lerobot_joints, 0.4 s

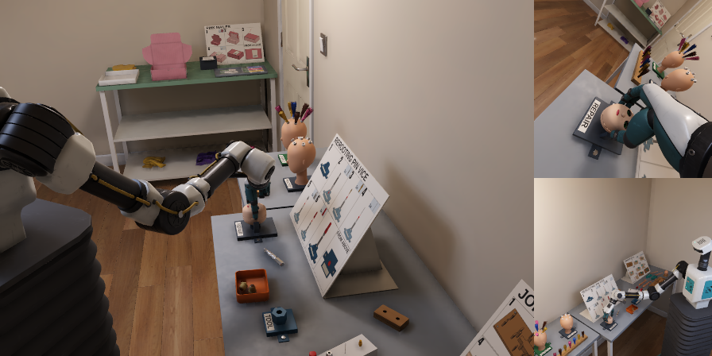R joints 39 8 61 32 -67 -42, 628 -237 74, 6 2 -100, 83 56 6, 49, tips 14 13 124, 24 76 125, 6 77 125, -10 43 56, -22 42 51. Torso joints 414. Base. Camera -492 -878 778, 80 42 -42, 45 -89 -4
{"j1.pos": 38.5, "j2.pos": 8.3, "j3.pos": 61.1, "j4.pos": 31.6, "j5.pos": -67.4, "j6.pos": -41.6, "grip.pos": 51, "thumb_x.pos": 14.5, "thumb_y.pos": 12.6, "thumb_z.pos": 124.1, "index_x.pos": 24.0, "index_y.pos": 76.0, "index_z.pos": 125.3, "middle_x.pos": 6.2, "middle_y.pos": 76.8, "middle_z.pos": 124.9, "ring_x.pos": -10.3, "ring_y.pos": 42.8, "ring_z.pos": 56.1, "little_x.pos": -22.1, "little_y.pos": 42.4, "little_z.pos": 50.8, "t1.pos": 413.8, "forward.pos": 0.0, "left.pos": 0.0, "turn_left.pos": 0.0}

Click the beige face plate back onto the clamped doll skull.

{"j1.pos": 38.6, "j2.pos": 8.3, "j3.pos": 57.8, "j4.pos": 32.6, "j5.pos": -64.8, "j6.pos": -43.4, "grip.pos": 35, "thumb_x.pos": 22.5, "thumb_y.pos": 75.6, "thumb_z.pos": 92.1, "index_x.pos": 20.5, "index_y.pos": 44.7, "index_z.pos": 115.2, "middle_x.pos": 5.2, "middle_y.pos": 45.8, "middle_z.pos": 111.9, "ring_x.pos": -10.6, "ring_y.pos": 42.3, "ring_z.pos": 55.9, "little_x.pos": -21.7, "little_y.pos": 42.4, "little_z.pos": 50.7, "t1.pos": 413.2, "forward.pos": 0.2, "left.pos": 0.1, "turn_left.pos": 0.0}
